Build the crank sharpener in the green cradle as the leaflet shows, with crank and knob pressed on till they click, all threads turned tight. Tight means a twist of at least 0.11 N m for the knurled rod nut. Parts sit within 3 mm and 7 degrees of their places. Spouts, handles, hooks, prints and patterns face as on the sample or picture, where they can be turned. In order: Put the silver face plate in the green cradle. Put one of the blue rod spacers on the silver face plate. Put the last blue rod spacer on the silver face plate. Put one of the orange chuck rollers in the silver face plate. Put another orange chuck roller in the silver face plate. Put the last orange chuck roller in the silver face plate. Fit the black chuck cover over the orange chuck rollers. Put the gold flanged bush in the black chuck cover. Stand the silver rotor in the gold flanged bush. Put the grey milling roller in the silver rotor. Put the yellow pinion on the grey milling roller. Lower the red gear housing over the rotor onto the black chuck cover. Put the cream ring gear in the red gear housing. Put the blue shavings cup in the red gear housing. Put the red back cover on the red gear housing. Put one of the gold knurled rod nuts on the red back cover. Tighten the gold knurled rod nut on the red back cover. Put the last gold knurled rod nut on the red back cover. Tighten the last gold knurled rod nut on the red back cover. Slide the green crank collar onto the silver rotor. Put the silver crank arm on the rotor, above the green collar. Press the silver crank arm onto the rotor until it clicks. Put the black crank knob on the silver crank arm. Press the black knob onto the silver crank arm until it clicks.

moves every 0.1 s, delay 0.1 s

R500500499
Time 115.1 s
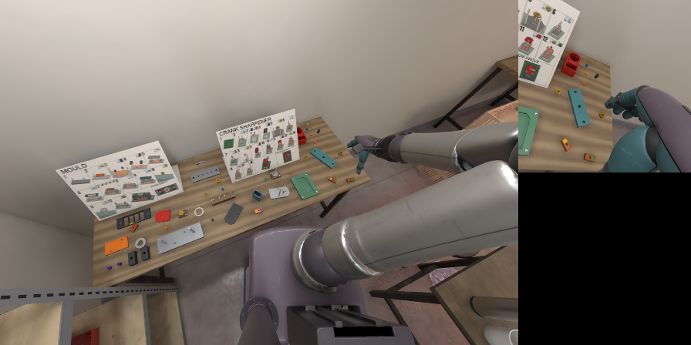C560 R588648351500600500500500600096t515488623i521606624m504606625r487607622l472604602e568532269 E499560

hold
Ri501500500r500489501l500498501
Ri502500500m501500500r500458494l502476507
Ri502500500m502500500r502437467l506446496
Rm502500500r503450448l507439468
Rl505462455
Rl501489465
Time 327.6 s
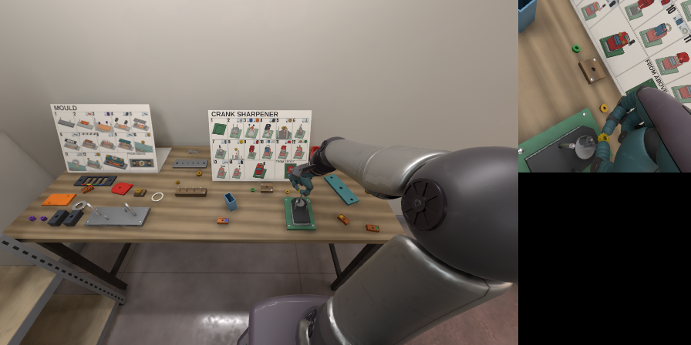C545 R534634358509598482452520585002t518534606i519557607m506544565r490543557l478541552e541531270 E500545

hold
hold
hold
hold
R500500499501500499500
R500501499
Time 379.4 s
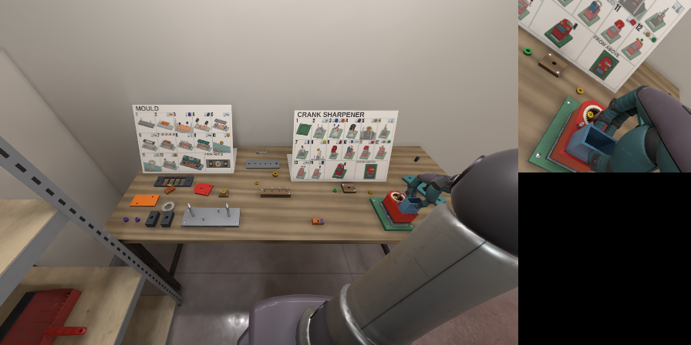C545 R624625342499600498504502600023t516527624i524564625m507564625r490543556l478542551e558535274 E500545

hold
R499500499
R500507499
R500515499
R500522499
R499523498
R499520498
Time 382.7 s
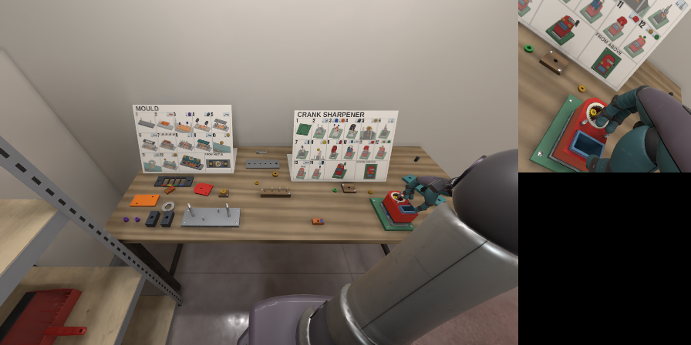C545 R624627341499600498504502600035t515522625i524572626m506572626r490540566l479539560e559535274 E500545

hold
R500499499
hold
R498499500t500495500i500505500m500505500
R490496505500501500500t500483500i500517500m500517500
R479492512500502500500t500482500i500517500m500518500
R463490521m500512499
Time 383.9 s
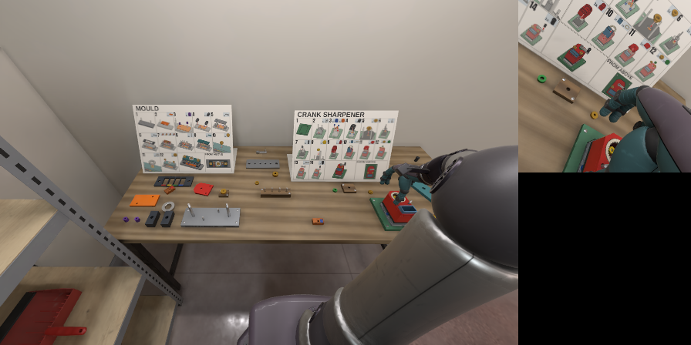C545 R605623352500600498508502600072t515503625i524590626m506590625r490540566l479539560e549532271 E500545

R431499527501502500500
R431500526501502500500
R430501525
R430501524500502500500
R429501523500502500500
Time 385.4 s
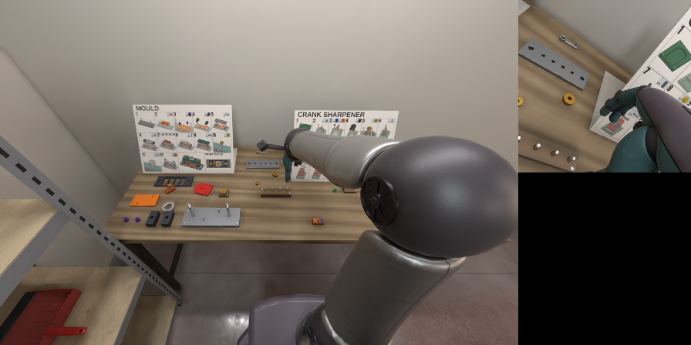C545 R523626379501600498516501599072t515503625i524590626m506590625r490540566l479539560e533532275 E500545

R427508507
R427509505501503500500e474510525
R427509504
R427510502501502500500
R427511501500502500500
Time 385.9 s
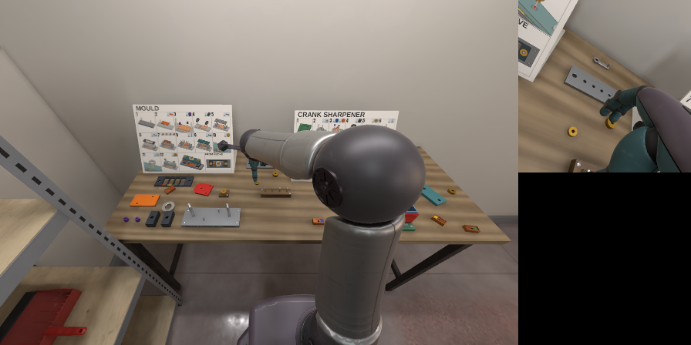C545 R494629382502600499519501598072t515503625i524590626m506590625r490540566l479539560e523535284 E500545

R427513499500503500500
R428514498
R429516496501503500500
R430518494501503500500
R434522492501503499500
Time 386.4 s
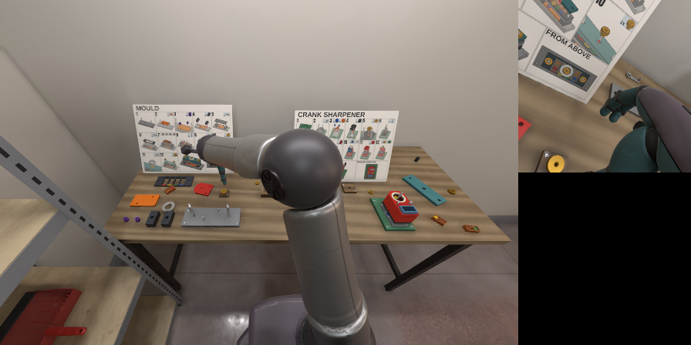C545 R466634383502600498522501597072t515503625i524590626m506590625r490540566l479539560e509542293 E500545

R442526491500503500500
R458528492500502500500
R474526495500502500500
R488518497
hold
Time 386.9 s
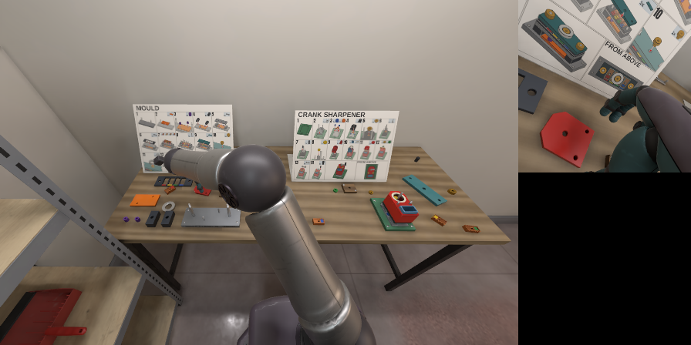C545 R445644380503600499526501597072t515503625i524590626m506590625r490540566l479539560e495552298 E500545

hold
R501501499
hold
hold
hold
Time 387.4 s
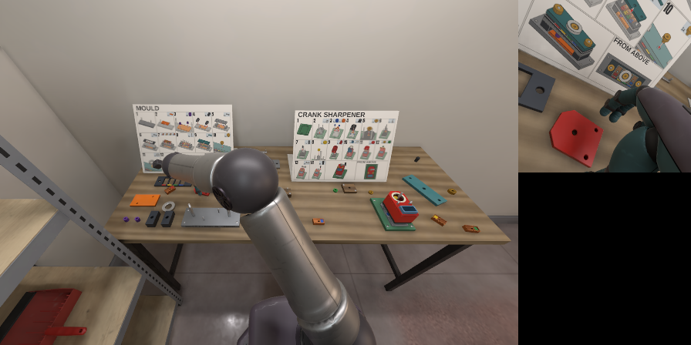C545 R443647380503600499526500596072t515503625i524590626m506590625r490540566l479539560e493553298 E500545

hold
R502498499
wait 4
R497505502
R493511505501499501500
R491516507
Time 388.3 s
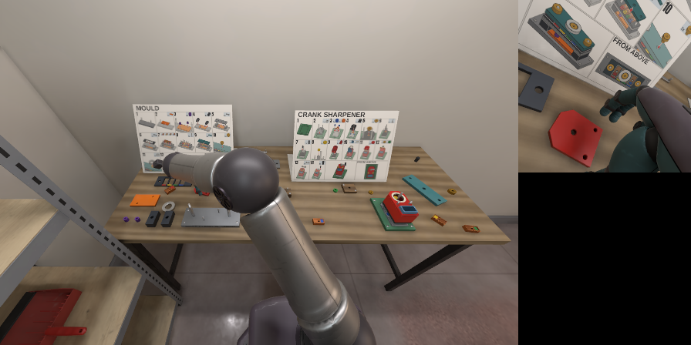C545 R443647381503600499526500596072t515503625i524590626m506590625r490540566l479539560e493553298 E500545

R491518507
R494516504
R497514502501500500500
R499509500
hold
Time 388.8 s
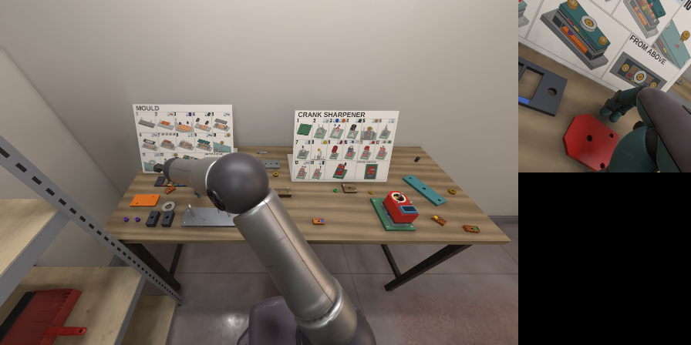C545 R440654383502600499526500597072t515503625i524590626m506590625r490540566l479539560e489558301 E500545

hold
hold
Rt500501500
R501501499499500500500
hold
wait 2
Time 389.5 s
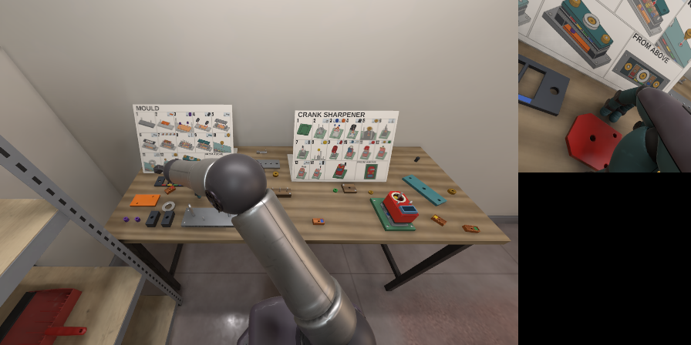C545 R440655383502600500526500597072t515503625i524590626m506590625r490540566l479539560e489558302 E500545

hold
R501501499501500500500
R501501499502500500500
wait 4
R501501499499500500500
R501501499498500500500
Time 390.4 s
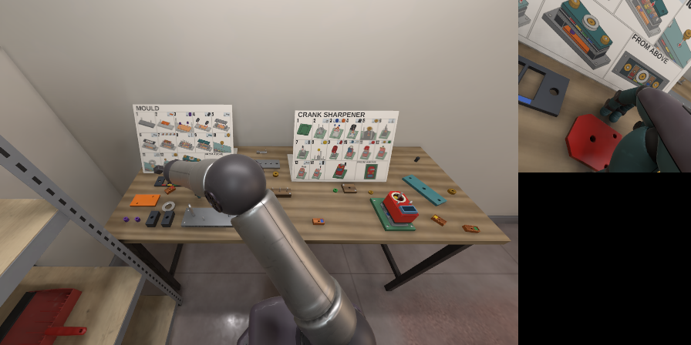C545 R440655383502600501526499597072t515503624i524590626m506590625r490540566l479539560e488558301 E500545

hold
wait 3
R501501499500500500500
R501501499501500500500
hold
hold
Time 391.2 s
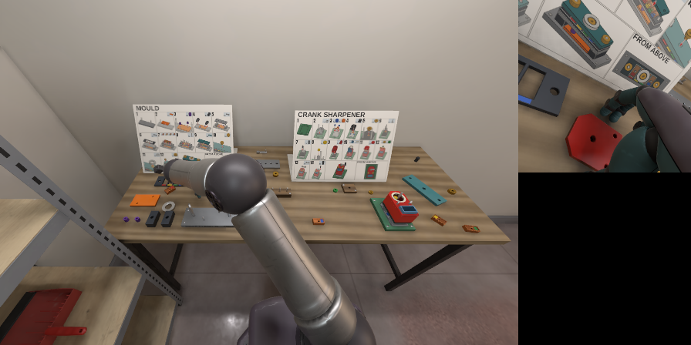C545 R440655383502600500526500597072t515504625i524590626m506590625r490540566l479539560e489558301 E500545

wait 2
R501501498t500504500i500496500m500495500
hold
Ri500496500m500495500
Rt500505500i500495500m500495500
R502501499m500495500
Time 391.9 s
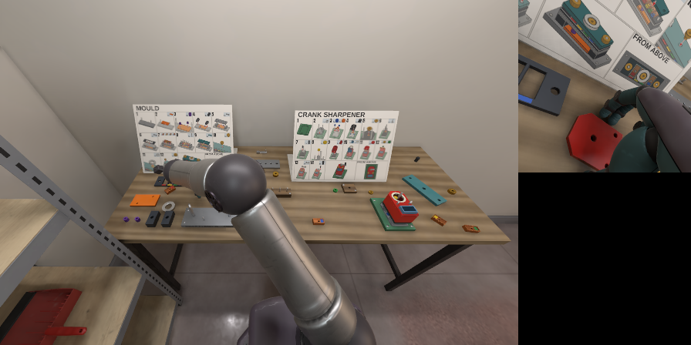C545 R440655383502600500525499597067t515505624i524587625m506585625r490540566l479539560e489558301 E500545

Ri500495500m500495500
Rt501505500i500495500m500495500
Rt500505500i500495500m500495500
Rt500506500i500495500m500495500
Rt500501500i500495500m500501500
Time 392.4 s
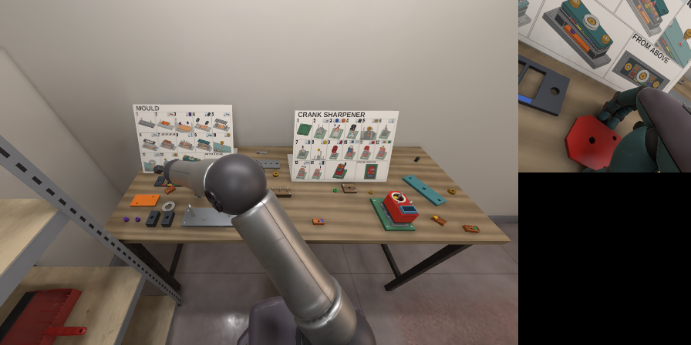C545 R440655383502600500526499597058t515507624i524582625m506578625r490540566l479539560e489558301 E500545

Ri500495500m500501500
Ri500495500
Ri500495500
Ri500495500
Rt500502500i500499500
Rt500507500i499498499m500497499r500500499l500500499
Rt501512500i499495499m500495499r500500497l501500497
Rt501514500i499494500m500494499
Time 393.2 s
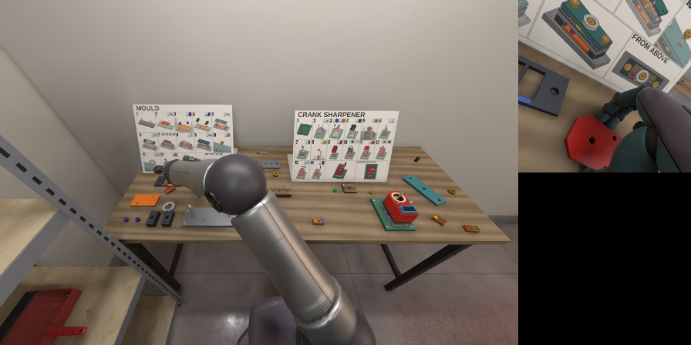C545 R440655383502600501525499597056t515508624i524578625m506578625r490540566l479539559e489558301 E500545

Rm500495499r500500497l501501497
Rt501514499i500493499m500494499r500500497l501500497
Rr500500497l500500498
Rr500500497l500500498
Rr500500497l500500498
hold
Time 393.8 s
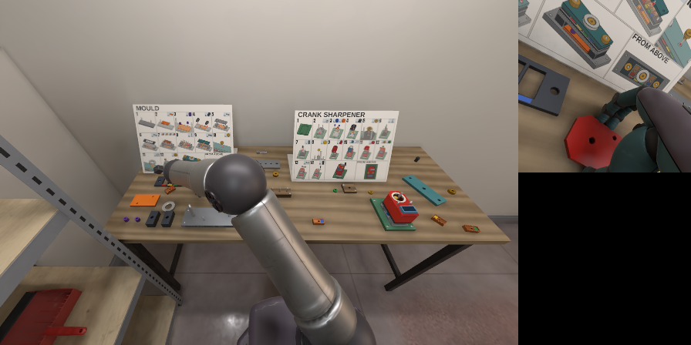C545 R440655383502600500525499597054t515508624i524577625m506577625r490540560l479539555e489558301 E500545

Rr500501498l500501498
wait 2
Rr499501499l500501499
R501499499
R501494499
R501489499r500501499l500501499
R501486499
R501487499
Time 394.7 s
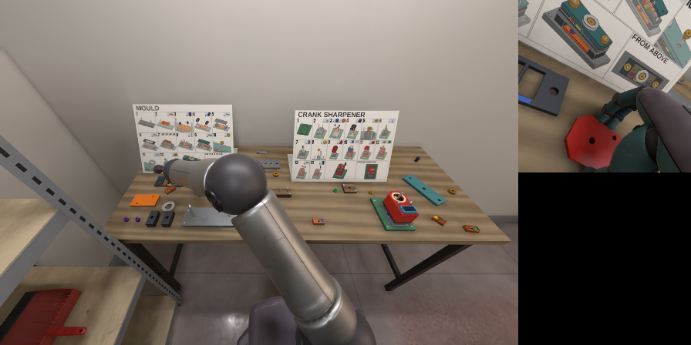C545 R440654383502600500526499597054t515509624i524577625m506577625r490542557l478541551e489558301 E500545

R501491499
hold
hold
hold
R501499499
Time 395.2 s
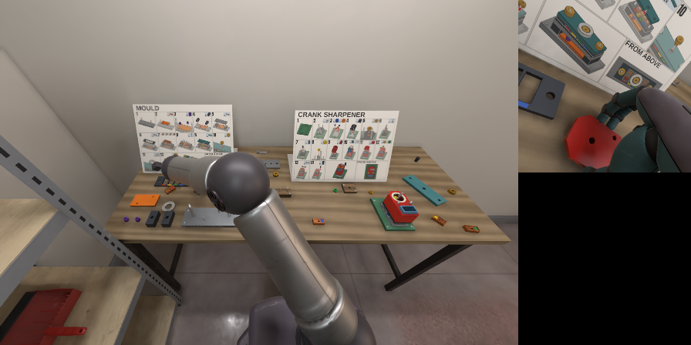C545 R440651383502600500526499597054t515509624i524577625m506577625r490542556l478542550e490556300 E500545

hold
R505494499
R512484500500501500500
R525475501500505500500e517485496
R542470501500511500500e523481493
R556471500500515500500e526478491
R566474499500518500500
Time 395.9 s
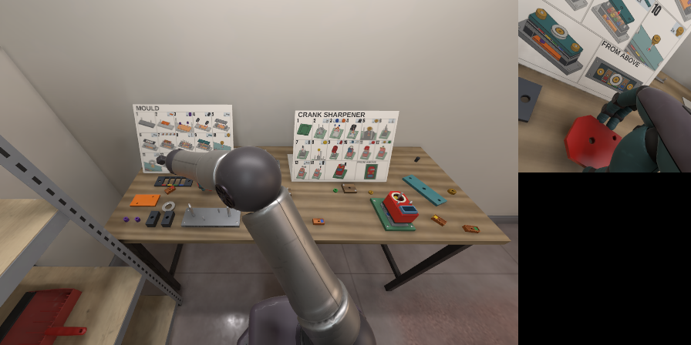C545 R448644383502600500532499595054t515509624i524577625m506577625r490542556l478542550e494553299 E500545

R571477498500518500500
R573480497499518499500
R574482496499518499500
R574483495499517499500
R574484494500517500500
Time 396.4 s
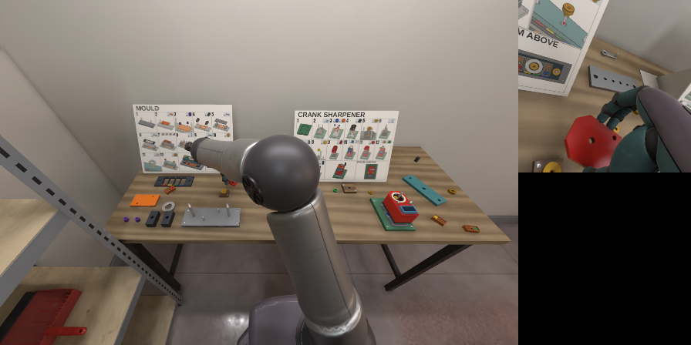C545 R475636382502600499553499585054t515509624i524577625m506577625r490542556l478542550e505544293 E500545

R574485493500516500500
R574486492500516500500
R575487492499515499500
R575487491499515499500
R575488490499515499500
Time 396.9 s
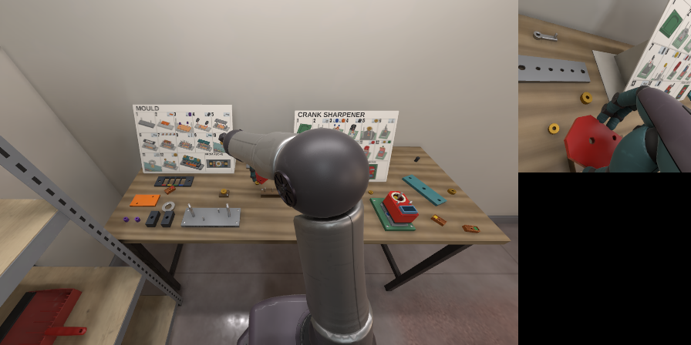C545 R504630380502600498570500571054t515509624i524577625m506577625r490542556l478542550e515538287 E500545

R574488489500514500500
R574489489500514500500
R574489488500514500500
R575489488500514500500
R575489487500514500500
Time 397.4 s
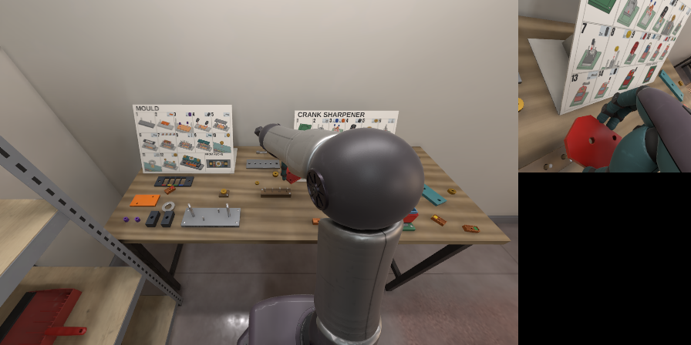C545 R532626375502600497583500556054t515509624i524577625m506577625r490542556l478542550e523534281 E500545

R575490486500514500500
R574491485500514499500
R574491485500513499500
R574491484499513500500
R574492483499513500500
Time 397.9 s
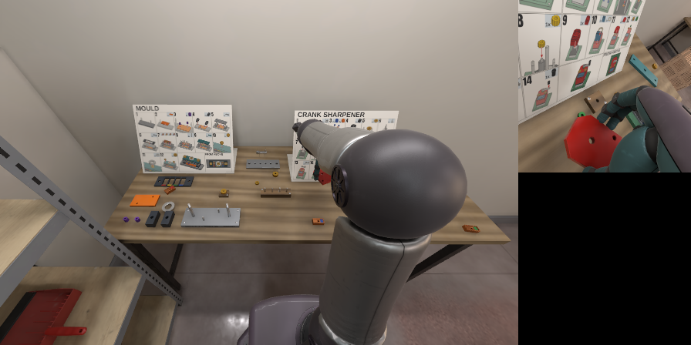C545 R561623370502600497592500540054t515509624i524577625m506577625r490542556l478542550e528533278 E500545

R574492483500514500500
R574493483500514499500
R573494482500514500500
R574495481500513500500
R573497480500514500500
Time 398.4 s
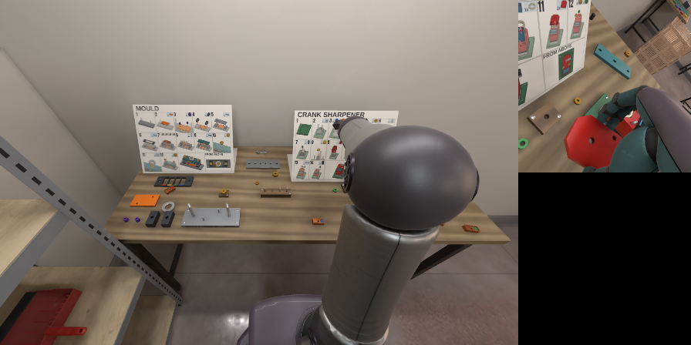C545 R589620364501600496597500523054t515509624i524577625m506577625r490542556l478542550e532533280 E500545

R574499479500514499500
R571502480500515499500
R567506480500514500500
R555512483500512500500
R539518487
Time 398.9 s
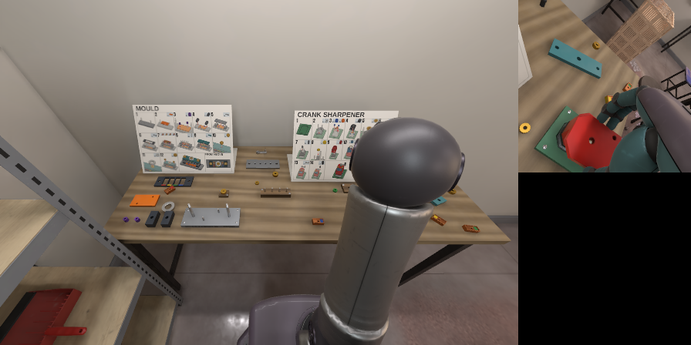C545 R617621356500600496600501504054t515509624i524577625m506577625r490542556l478542550e537536289 E500545

R522518492
hold
hold
hold
R500500499
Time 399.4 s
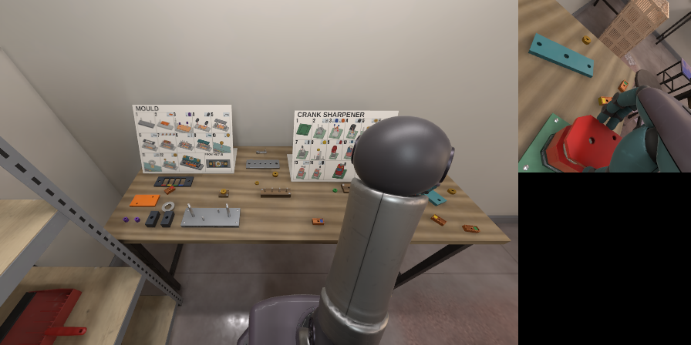C545 R625626353499600496600500499053t515509624i524577625m506577625r490542556l478542550e541539294 E500545

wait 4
R499499499
hold
hold
R500500499499500499500
R501501498498499499500
R501503498497499499500
R501504498
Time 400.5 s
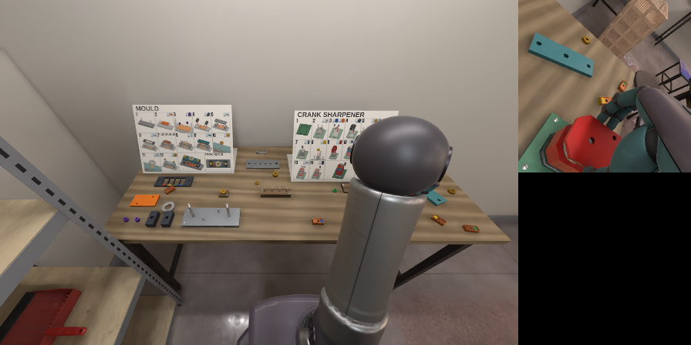C545 R624626353500600494600500499053t515509624i524577625m506577625r490542556l478542550e540539295 E500545

R500505498
R500505499
R500505499
R500505499
R500504499
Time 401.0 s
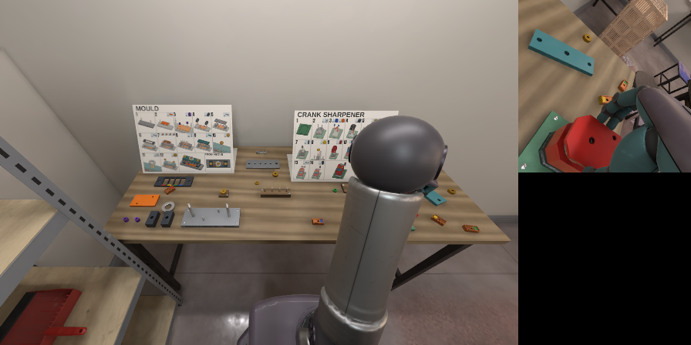C545 R625628353501600493600499500054t515509624i524577625m506577625r490542556l478542550e541539296 E500545

hold
R500501499
hold
hold
R500506499
R500511498e503502503
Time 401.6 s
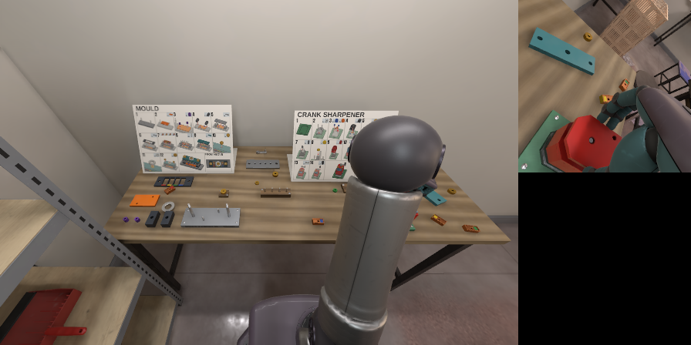C545 R625630353501600493600499500053t515509624i524577625m506577625r490542556l478542550e541540297 E500545

R500513498e504502504
R500511499t502513499i499495500r500501500
R500507499
hold
hold
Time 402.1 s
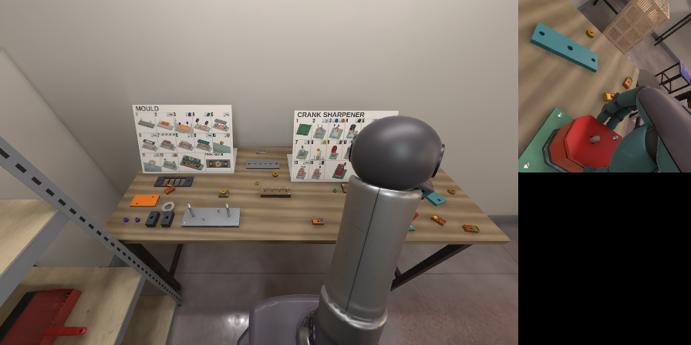C545 R625634353501600493600499500054t515509624i524578626m506577625r490543556l478542550e542540298 E500545

hold
hold
Rt501506500i500497500m500497500
Rt499500500i500499500m500499500
Rt500498500i500502500m500502500
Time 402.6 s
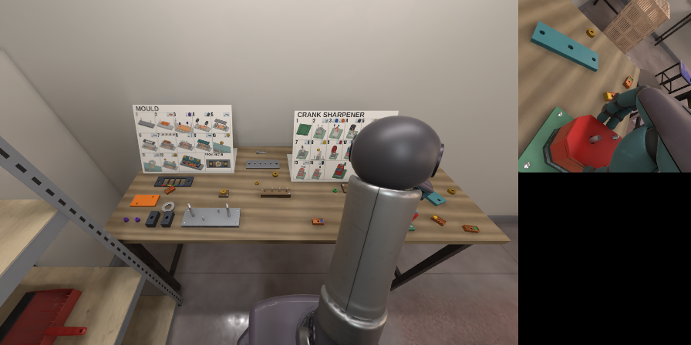C545 R625634353501600493600499500054t515509624i524578626m506578626r490543556l478542550e542540298 E500545

Rt500496500i500504500m500504500
Rt501493500i500511500m500511500r500499502l500499501
Rt500496500i500509500m500509500r500500504l501498505
Rt500501500r500499504l500499504
Ri500501499r500497504l501498504
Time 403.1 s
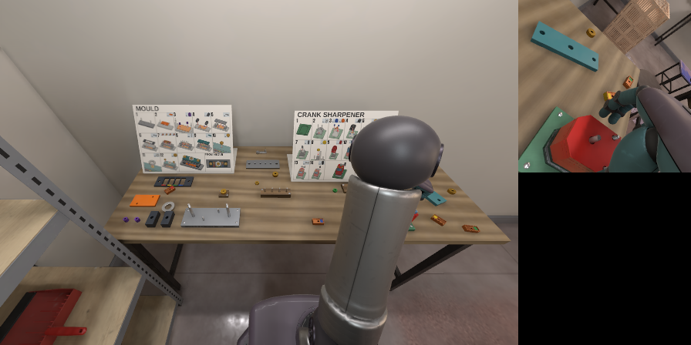C545 R625634353501600493600499500071t515502624i524588626m507588626r490543559l478540553e542540298 E500545

Rr500498504l500499504
Rr500499505l501499504
hold
Rl500500502
R500496499l500500501
R500488499
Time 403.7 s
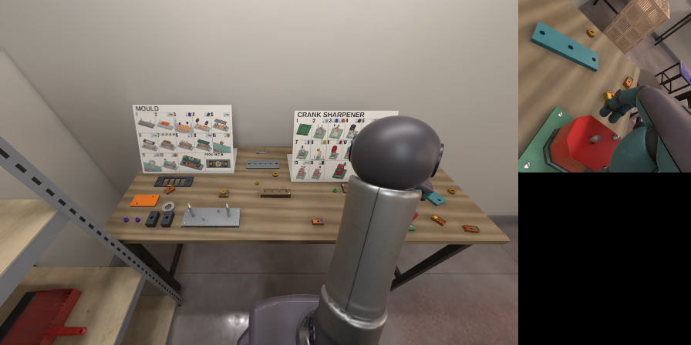C545 R625634353501600493600499500068t515505624i524588625m507588626r490540565l479539559e542540298 E500545

R500485499
R499487499
hold
hold
hold
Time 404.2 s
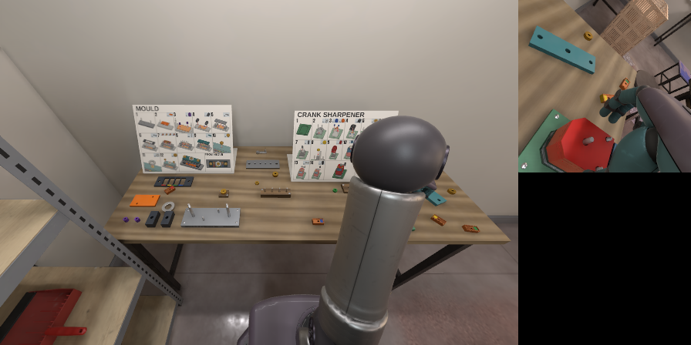C545 R625630353501600493600499500068t515505624i524588625m507588626r490540566l479539559e541539296 E500545

hold
Rm500499500
Rt500496500i498505501m499487496
Rt500490500i495511500m498465480
Rt500485499i493515499m499460462
Rt500487499i493511498m501472459
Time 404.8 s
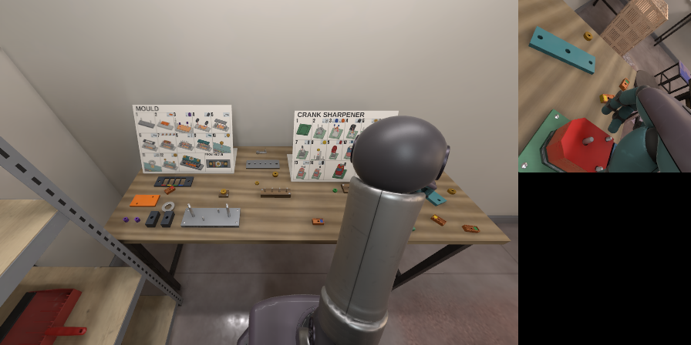C545 R625630353501600493600499500066t515498624i521597625m505562613r490540566l479539559e541539296 E500545

hold
Rm501497489
Rm500499494
hold
hold
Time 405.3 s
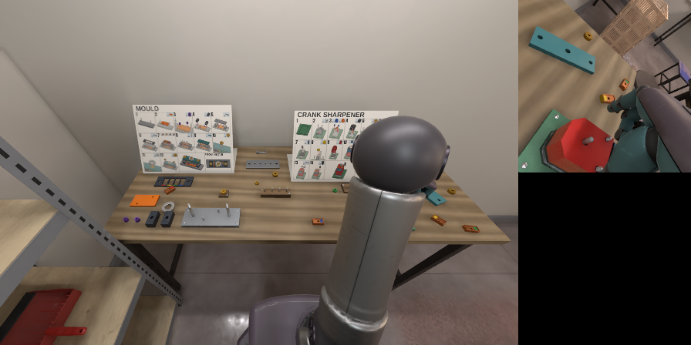C545 R625630353501600493600499500070t515488623i515603625m506543576r490540566l479539559e541539296 E500545

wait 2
R500493507499497500500t500506501i500497501
R498488515498493500500t500515501i500488501
R493486531497487500500t500515499
R488489542496483500500t500512494i500490496
R482503549496480500500t500511488i500491489
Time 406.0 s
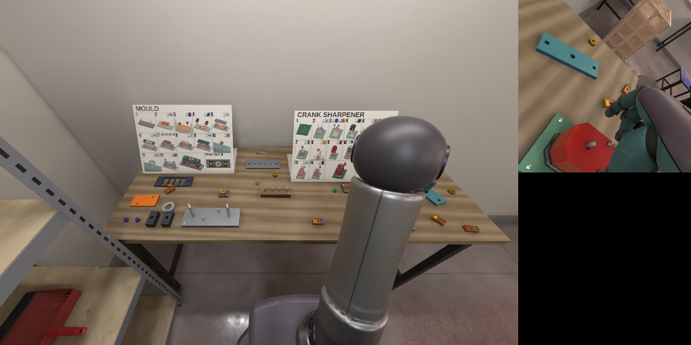C545 R624628356501600491600499505051t515501624i515592626m506543575r490540566l479539559e542540297 E500545

R480519548496479499500t501511485i501489483
R481537539497482499500t501512488i501490486
R484551528498485499500t501512493i501490492
R490557516499490500500t500505498i500498498
R494556509499493500500t500502499i501497499m500500498r500500499l500500499
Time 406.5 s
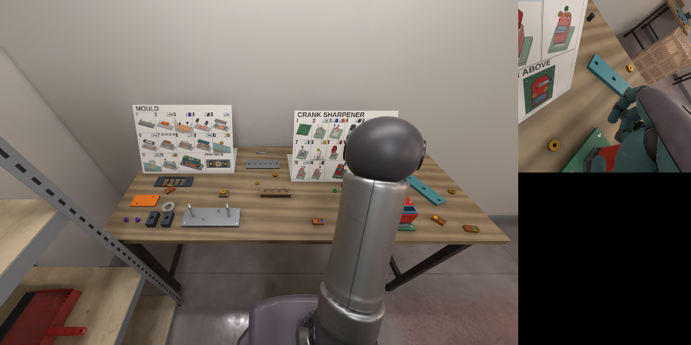C545 R618635373505599486595500530024t516520607i516575608m506543575r490540566l479539559e543545305 E500545

R497547503t500501500i500496500m500501499r500500501l501500500
R498536501500497500500
R499522500r500500501l500500501
R500511499i500499500
Rt500503499i500497499m500500498r500500498l500500498
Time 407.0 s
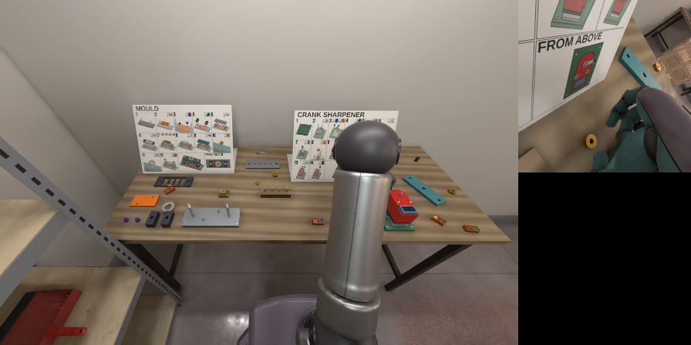C545 R616653376506599485593500537019t517523607i517570608m506544574r490540566l479539560e543551313 E500545

Rt500500499i500499500m501500500r500500499l500500499
Rt500502499i500496499m500500499r500500499
Rt501500501i500501501m500500502r500500501l500500501
R500500499
R500506499m500500501
R501513499500501499500
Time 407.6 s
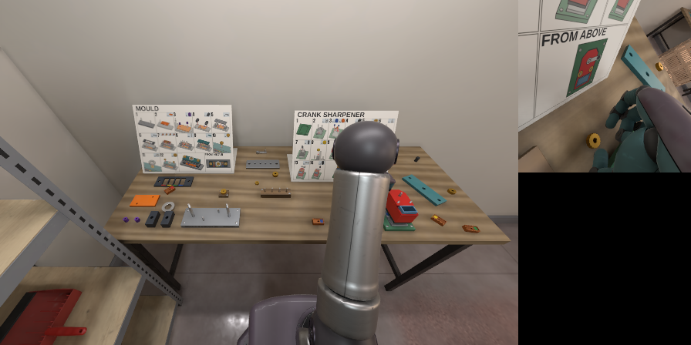C545 R616654376506599486593500537016t517525607i517569608m506544574r490540566l478539559e543551314 E500545

R501516499
R500514499
R500509499500500500500
hold
hold
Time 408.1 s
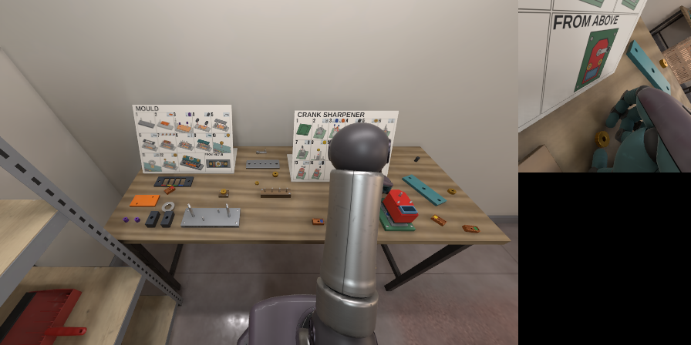C545 R616659376506599485593499536017t518525607i517569608m506544574r490540566l478539559e542554317 E500545

hold
Rt500506499i500495500
R499501500
hold
Ri501495500
hold
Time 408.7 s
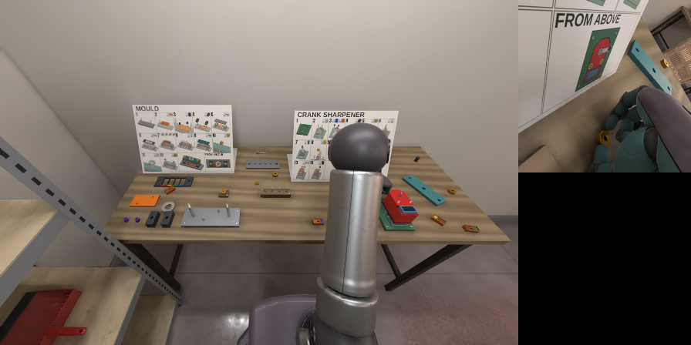C545 R616659376506599486593499536009t518530606i518565607m506544574r490540566l478539559e543554317 E500545

Rt500501500i500496500
Rt500500501i500500501
Rt500500499i500499500m500500499r500500499
Rt500502499i500497499m500500497r500500497l501500497
hold
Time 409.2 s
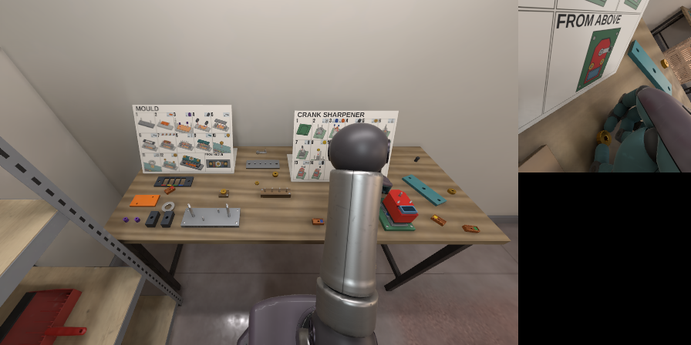C545 R616659376506599486593500536007t517531606i518562607m506544573r490540565l478539559e543554317 E500545

Rt501503499i501496499m500500497r500500497
Rm500500497r500500497l501500497
Rt500503499m500500497
Rm500500497r500500497
Ri500496499m500500497l500501498
